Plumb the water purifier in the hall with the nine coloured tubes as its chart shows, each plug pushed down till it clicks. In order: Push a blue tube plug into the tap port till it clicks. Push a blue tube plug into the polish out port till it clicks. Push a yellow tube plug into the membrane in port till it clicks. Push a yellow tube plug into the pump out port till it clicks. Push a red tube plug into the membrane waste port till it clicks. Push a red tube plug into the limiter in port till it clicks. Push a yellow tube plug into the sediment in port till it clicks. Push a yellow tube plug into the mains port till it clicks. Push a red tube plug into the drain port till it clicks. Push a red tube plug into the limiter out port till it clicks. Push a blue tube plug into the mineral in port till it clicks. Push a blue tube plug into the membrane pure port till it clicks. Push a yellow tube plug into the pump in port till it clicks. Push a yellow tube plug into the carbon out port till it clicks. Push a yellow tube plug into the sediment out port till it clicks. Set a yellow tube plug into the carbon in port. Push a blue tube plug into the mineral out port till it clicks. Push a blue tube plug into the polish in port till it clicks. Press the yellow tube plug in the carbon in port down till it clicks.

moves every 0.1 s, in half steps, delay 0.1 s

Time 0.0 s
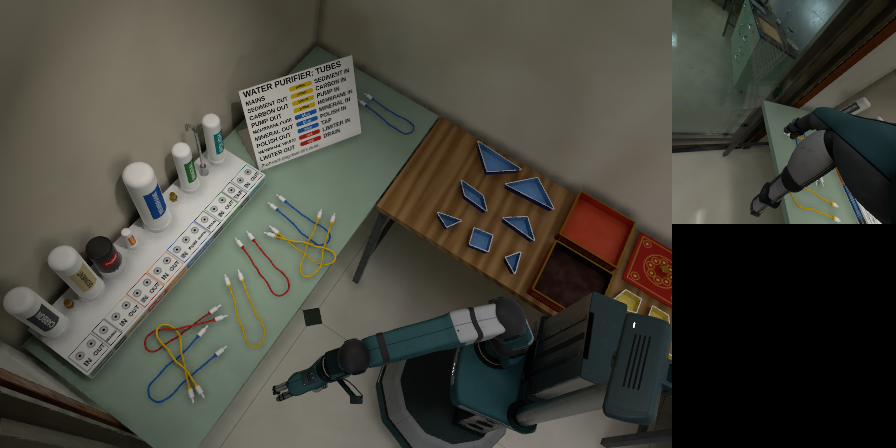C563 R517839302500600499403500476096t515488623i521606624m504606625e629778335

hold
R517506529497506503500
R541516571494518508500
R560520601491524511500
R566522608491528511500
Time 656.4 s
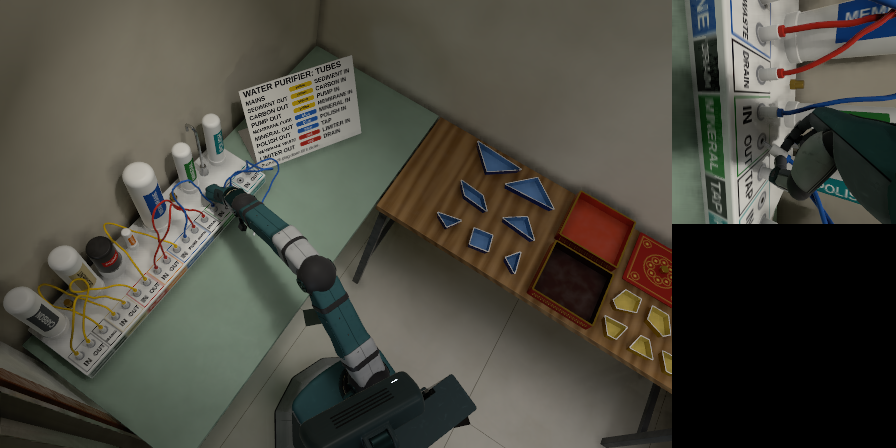C563 R449876466512574566401501517003t518534607i519557609m506545562e522800365

R498500499
hold
hold
hold
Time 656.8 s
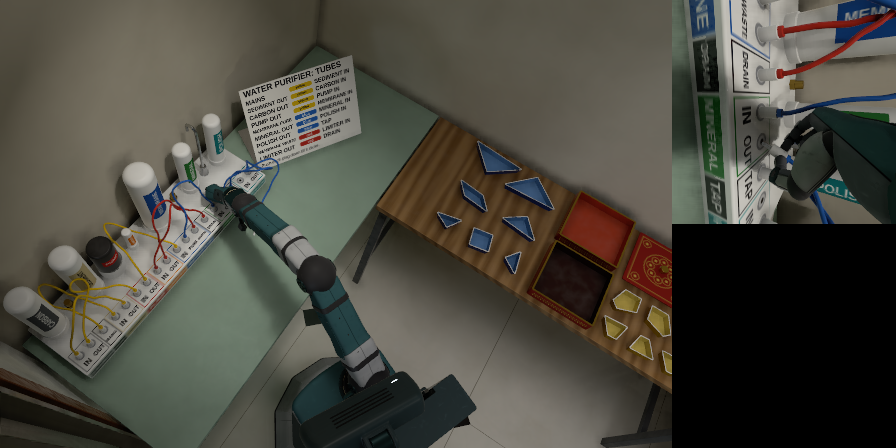C563 R449876466512574566401501517003t518534607i519557609m506545562e522800365

hold
hold
hold
hold
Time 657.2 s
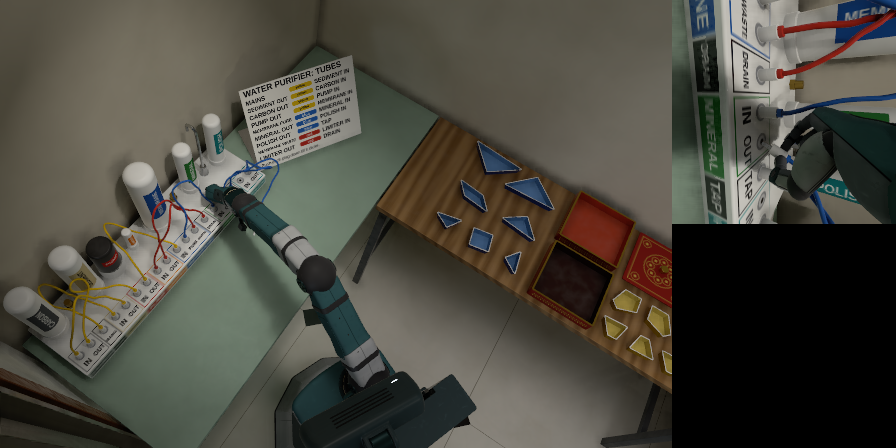C563 R449876466512574566401501517003t518534607i519557609m506545562e522800365

hold
R500502500
R498504501
R498504499
R499504498t501510495m500500501
R501504498
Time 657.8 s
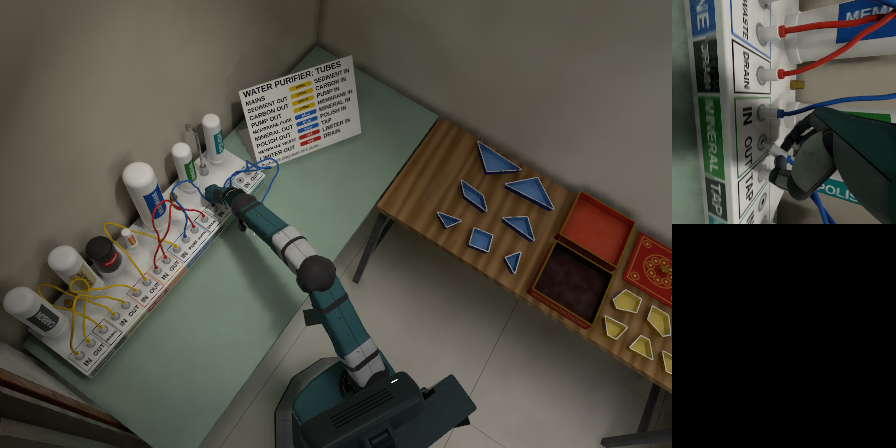C563 R449876466512574566401501517003t518534607i519557609m506545562e521800366

R501504498t501511494i502489493
Rt501513493i502488492
R501504498t501511494i501489493
Rt501513494i500487492
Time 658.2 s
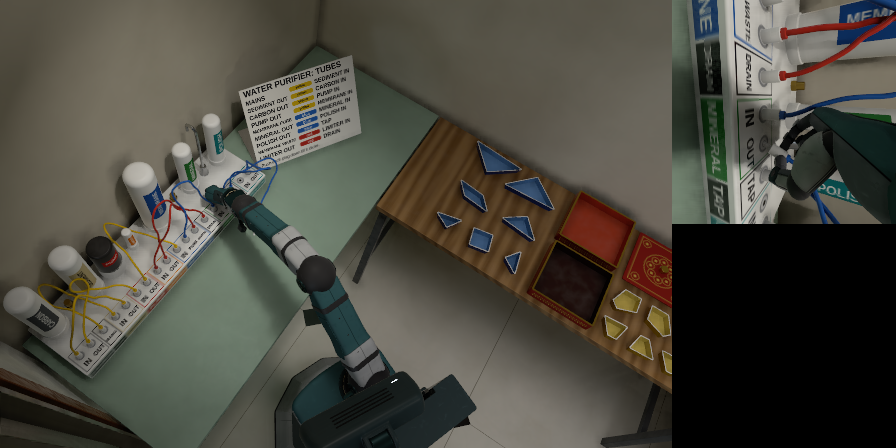C563 R449877466512574566401501517003t518534607i521558609m506545563e521800365

Rt501514493i501486491
R500502500t502516491i503484490
Rt502517490i503483488
Rt503518489i504482488
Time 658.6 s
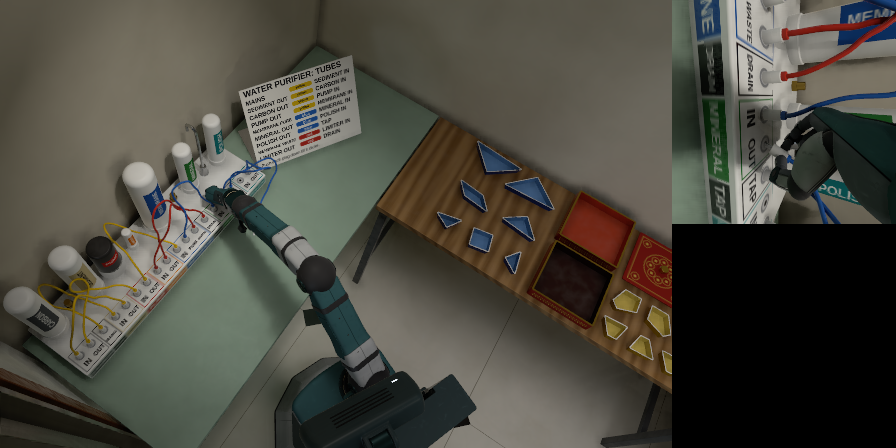C563 R449877465512574566401501517002t517534607i518557609m506545563e522800365

hold
hold
hold
R499502498500500500500
R498502494498500501500
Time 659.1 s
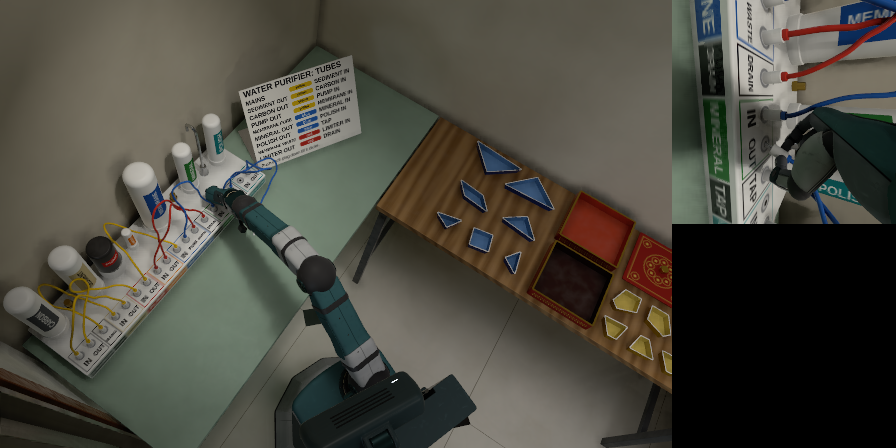C563 R449877465512574566401501517002t517534607i518557609m506545563e522800365

R500502492
R499504490498500501500
R499506490
R499508490496500499500
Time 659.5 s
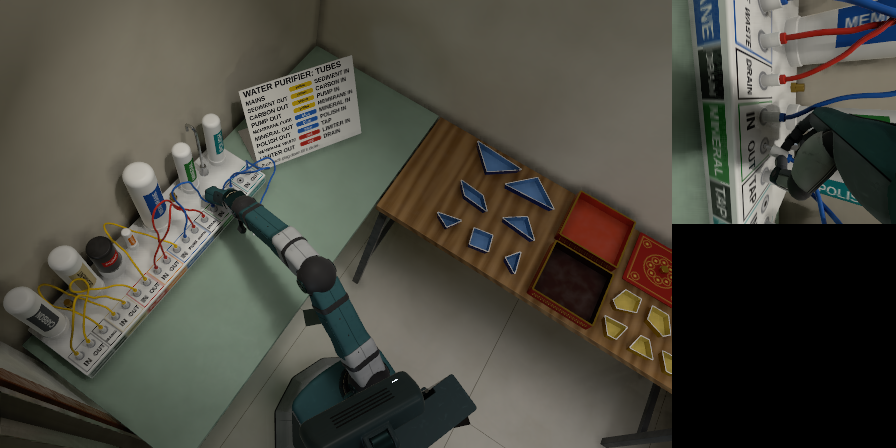C563 R449877464512575565401500517002t517534607i518558609m506545563e522799365

R499510488
R498510486496500501500
R498510486
R499510488
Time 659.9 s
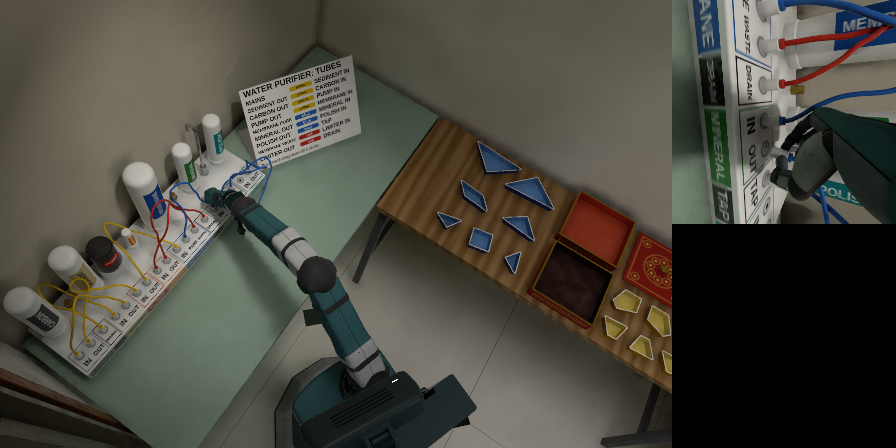C563 R448877463511576564402500518002t517534606i518558609m506545563e522799364

R500510492498500499500
hold
hold
hold
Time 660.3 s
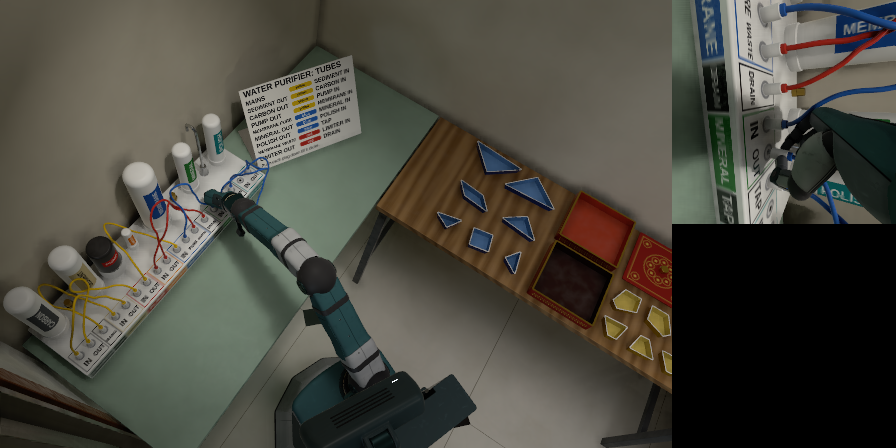C563 R448878462511576564402500518003t517534606i518558610m506545563e522799364

hold
hold
hold
R501504498492506500500
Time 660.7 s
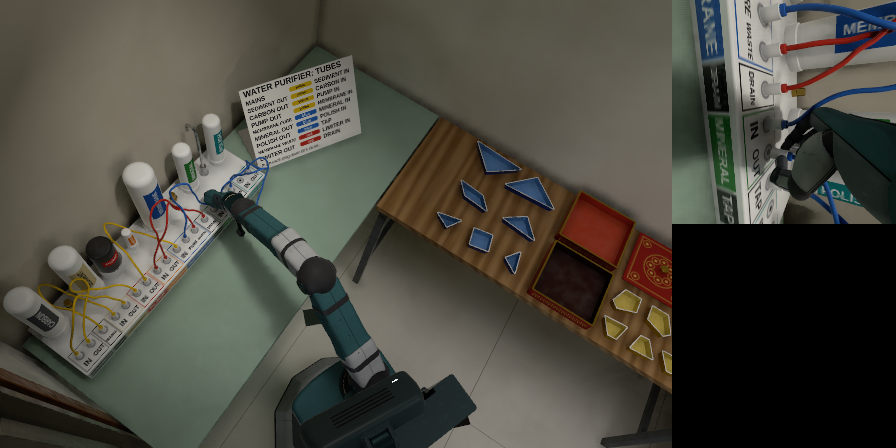C563 R448878462511576563402500518003t517534606i518558610m506545563e522799364

R501504498484510502500
R500504500480514504500
R501504498481514506500
R501506498483514505500
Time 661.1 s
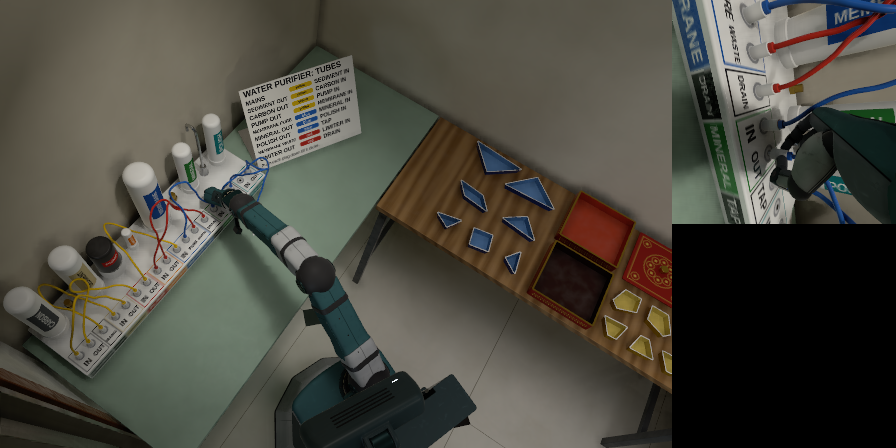C563 R448878462514583554403500526003t517534607i518558610m506545563e521800365

R501506498482514503500
hold
R501506498494504500500
hold
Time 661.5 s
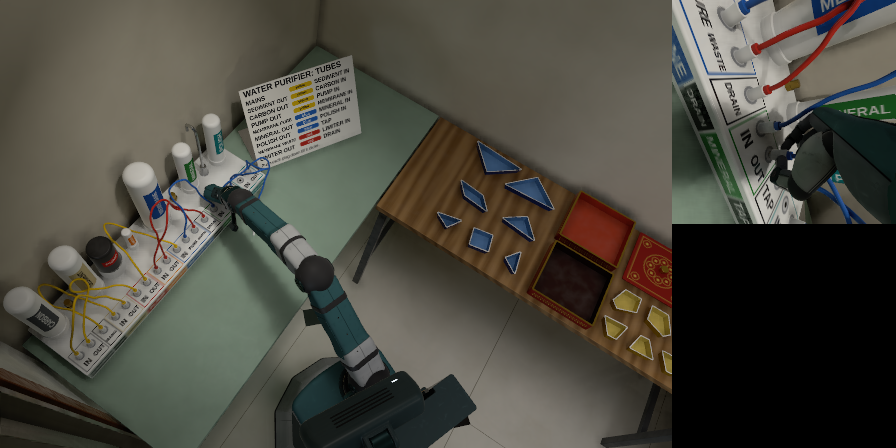C563 R448878461515588545406500533003t517534607i518558610m506545563e520802366

hold
hold
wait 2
R502504499t503516491i504483489m500499501
R502502499t502507497i502493494m500499505
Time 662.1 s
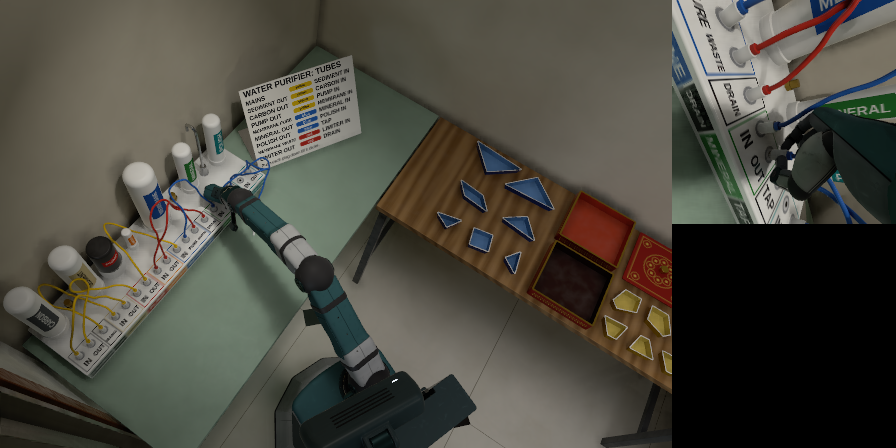C563 R448878461516588545406500533003t517534607i518558610m506545563e520802366

Rt501498500i500504497m500497508
R502502499500500500500t500494500i499508498m500499507
R500500500t500492501i499508499m500500508
Rt500494500i499505500m500501509
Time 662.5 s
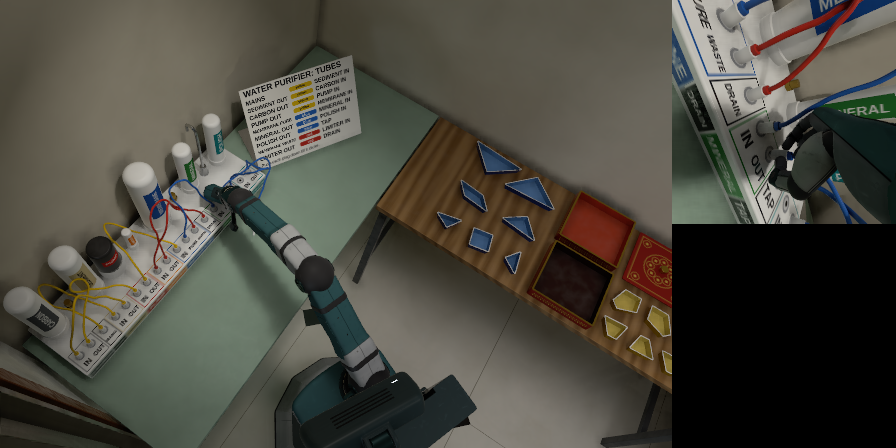C563 R448878461516588545406500533007t517531606i518564607m506543569e521802366

R501502504t500498500i500501500m500502508
Rm500502507
R502502506
hold
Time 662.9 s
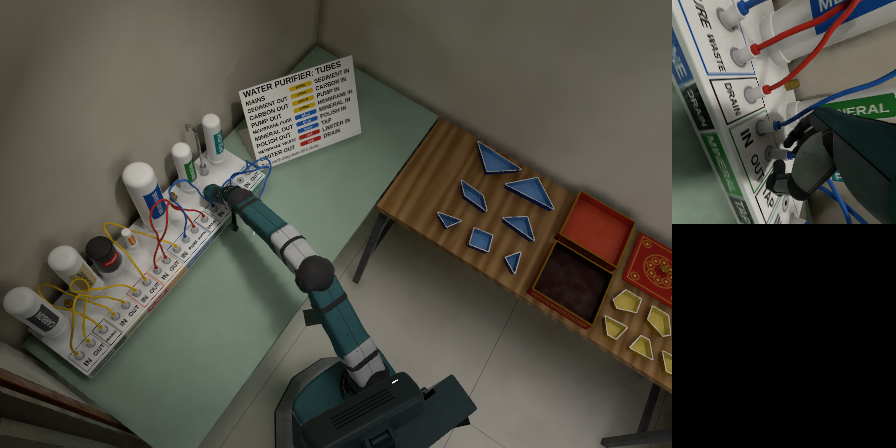C563 R449878461516588545406500533013t517527607i517566608m507543576e521802366

R499502504m499501502
R499502504
hold
Rm500501501
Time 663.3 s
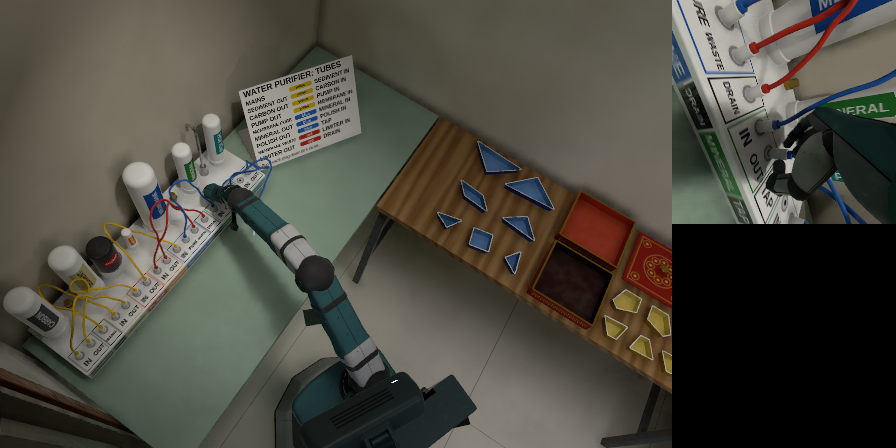C563 R449878462516588545406500533013t517527607i518566608m506544576e521802366

hold
R499502504m500501501
Rm500501501
Rm500501501
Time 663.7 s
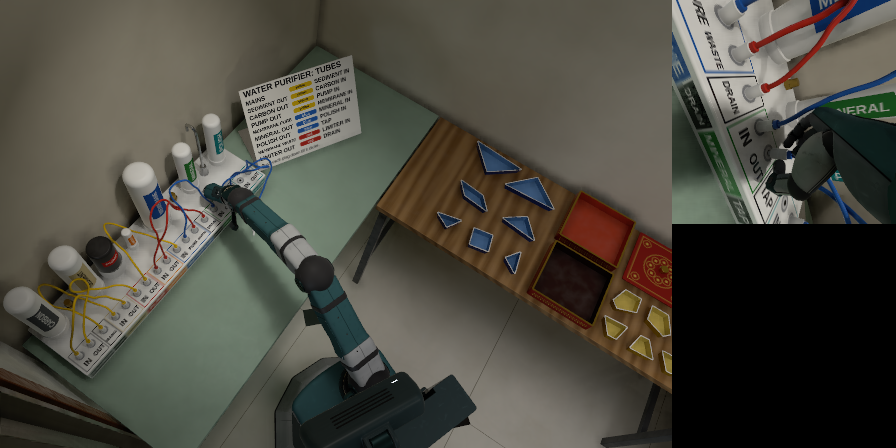C563 R448878462516588545406500533013t517528607i518566608m506544575e521802366

hold
Rm499500501
Rt500505500i500495500m499500500
Rm500500499
Ri500495500
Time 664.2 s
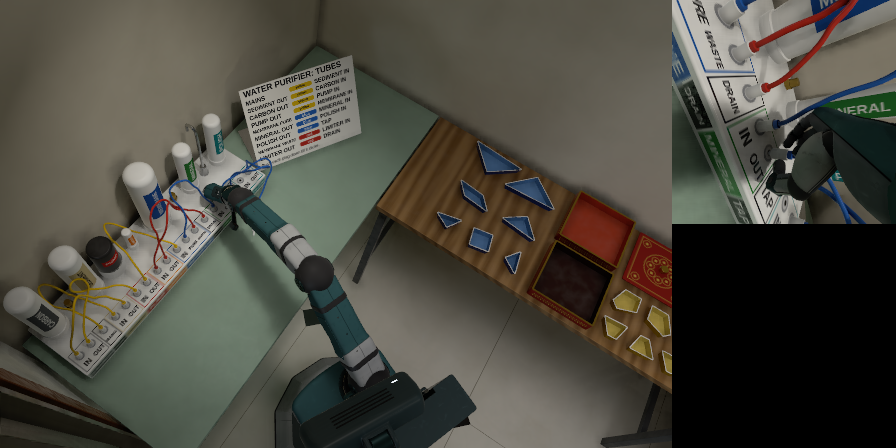C563 R448878462516588545406500533011t517528607i518565608m506544575e521802366

Ri500495500
Rt500501500i500495500m500500501
Rt500502500i500495500
Ri500501500
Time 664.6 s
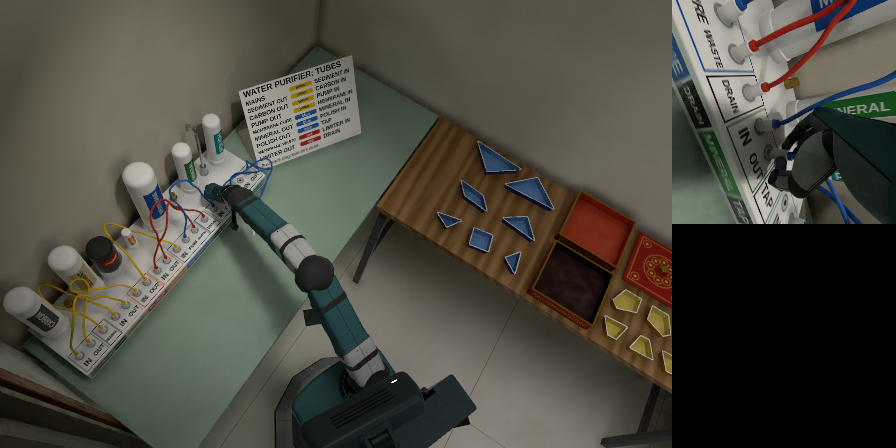C563 R448878462516588545406500533004t517533607i518559608m506543572e520802367

Rt501505497i501493497m500501501
Rt502512493i503487492m500501498
Rt502516490i504482489m500500497
Rm500500497
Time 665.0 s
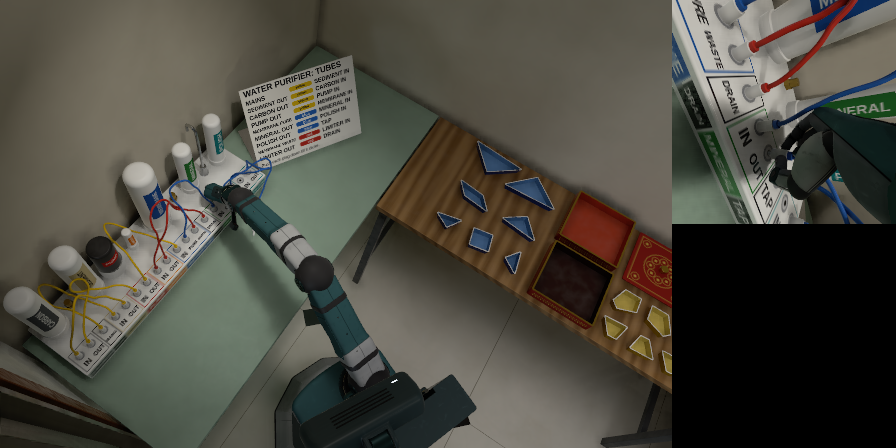C563 R448878462516588545406500533002t518534606i520559608m506544571e521802367

Rm500500497
Rm500500497
Rm500500497
hold
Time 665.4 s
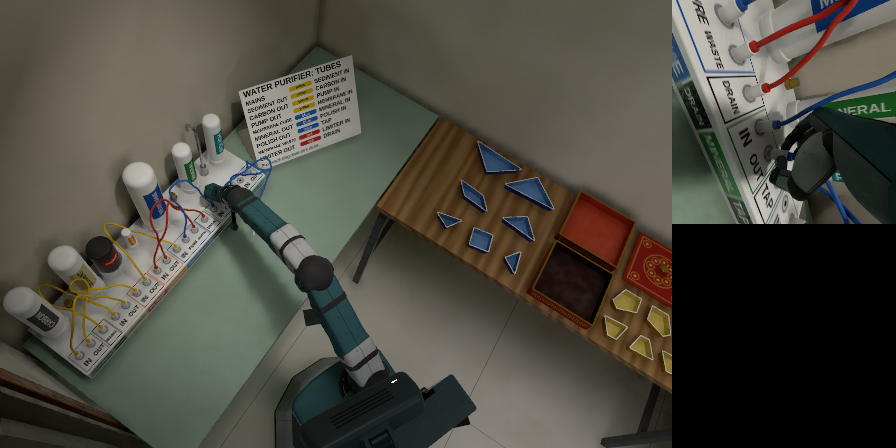C563 R448878462516588545406500533003t517534606i518558608m506544568e520802367

Rt502517491m500500497
hold
R502502499
R501504496m500501498
R500508494
R501514496
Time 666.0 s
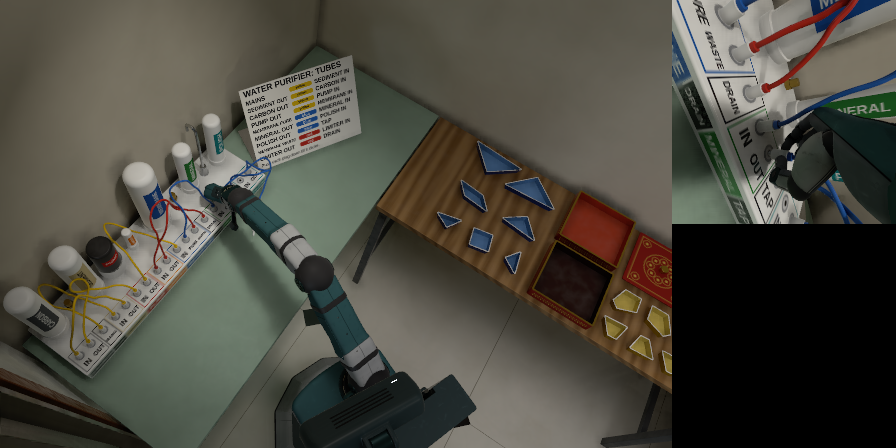C563 R448878462516588545406500533003t517534606i518558608m506544565e521802366

R501520498
R504526499
R502528499
R502528499
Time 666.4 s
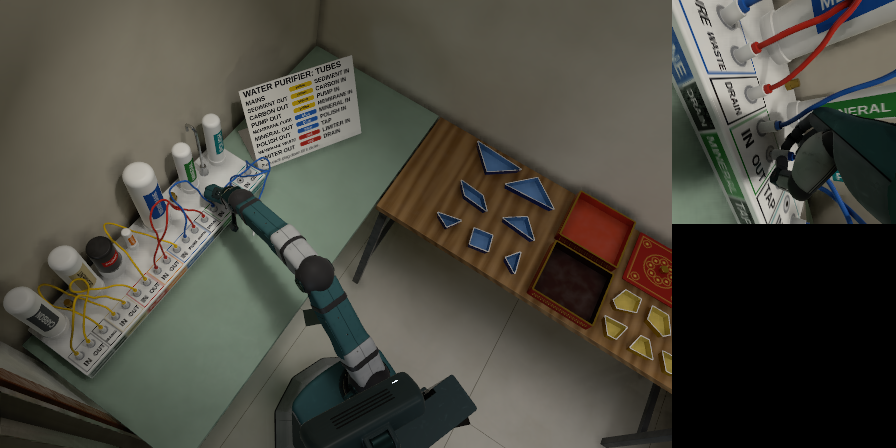C563 R448879461515588545406499533003t516534606i518559608m506545563e520802366

R502526499
hold
hold
hold
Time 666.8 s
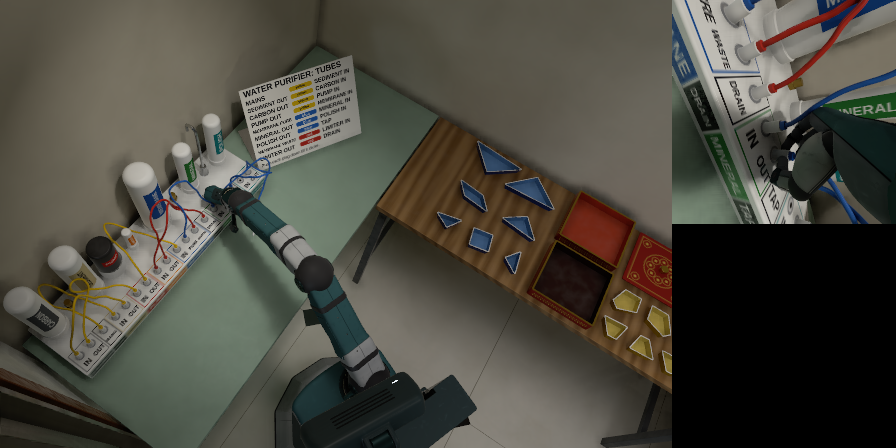C563 R448880461515588545406499533003t516534606i518559608m506545563e520802367

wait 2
R502504499
R502494499
R502494499
R502494499
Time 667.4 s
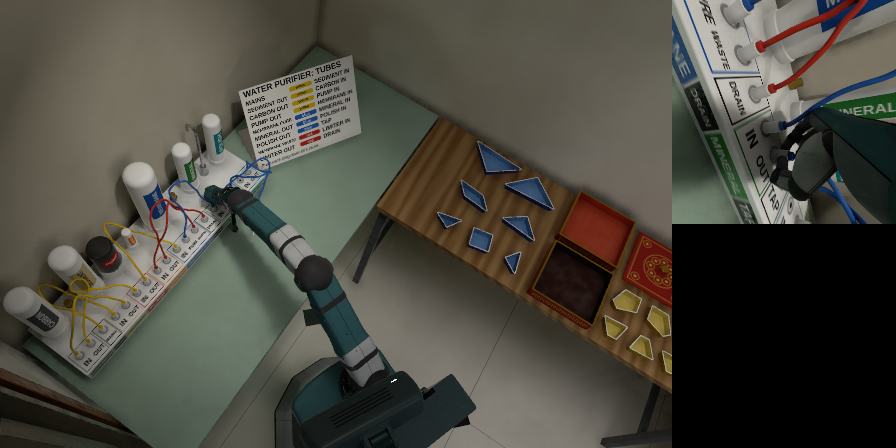C563 R448880461516588544406500533003t516534606i518559609m506545563e520802366

hold
R502494499
hold
R502494501
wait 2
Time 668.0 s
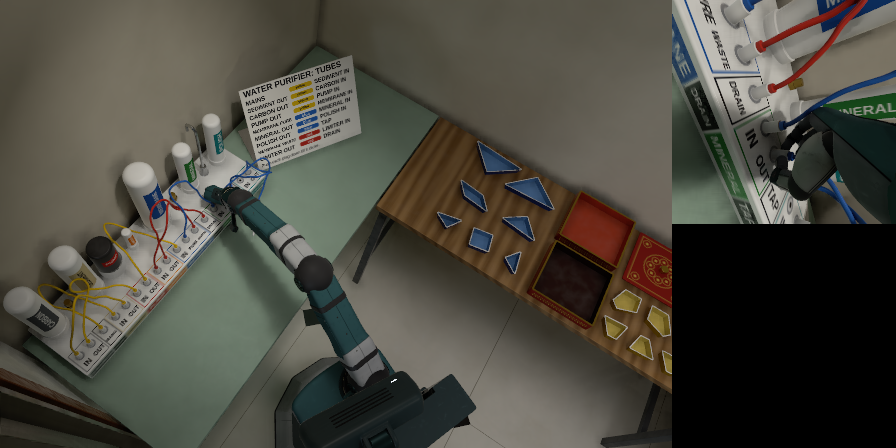C563 R448880461516588544406500533003t517534606i518559609m506545563e520802366

Rt503515492i504484490
Rt502506497i502494495m500499504
Rt501495499i500506498m500498508
Rt500492501i499510499m500500508
Rt499491501i498510500m500500508
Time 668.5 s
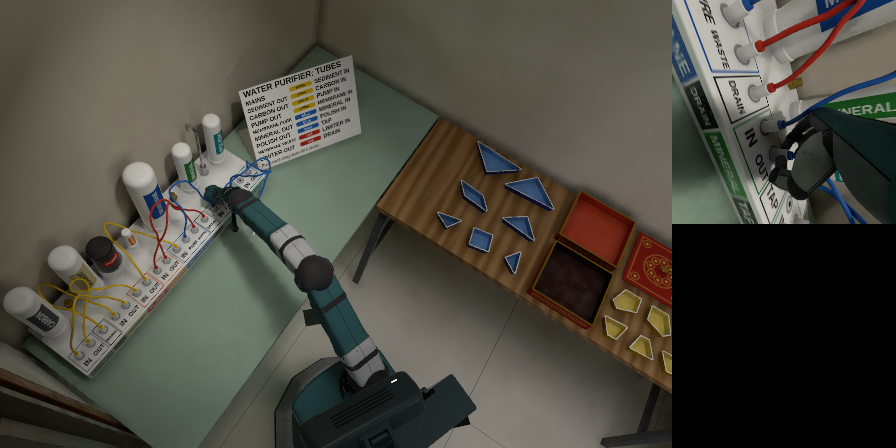C563 R449880461516588545406500533005t518533606i519561607m507544568e520802366

R498500501m499500508
R498502501i500502500m499500508
Rm499501507
R498498499t500500499i500499500
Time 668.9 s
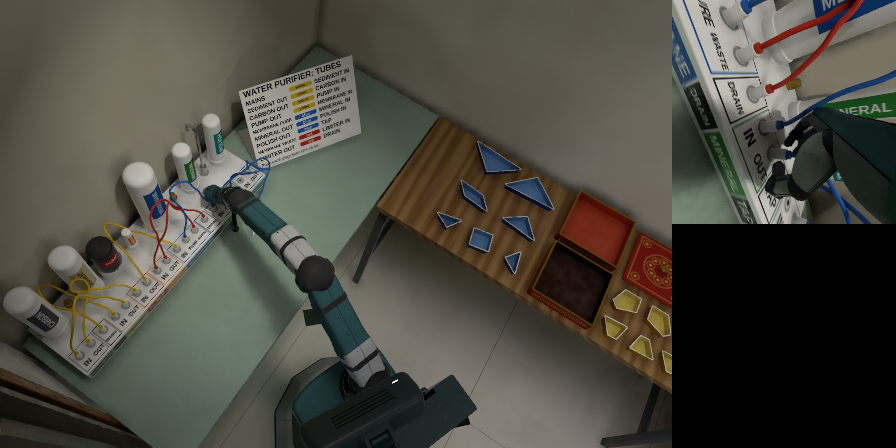C563 R449879461516588545406500533016t517525607i517569608m506543574e521802366

R495488497m500502505
R494478493
R493466491500498500500
R496458487
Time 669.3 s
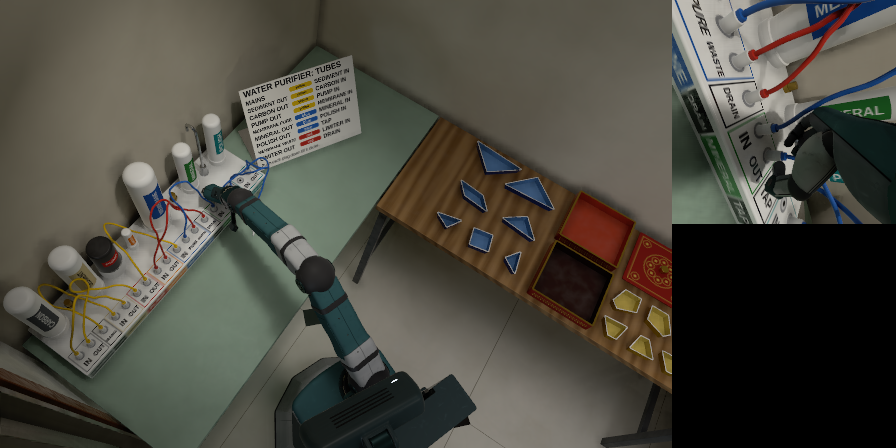C563 R448875460515588545405500533016t517525606i517569608m506544579e521800365

R500456485m500500499
R513462482m500500498
R534472474
R553478466500504500500m500499498
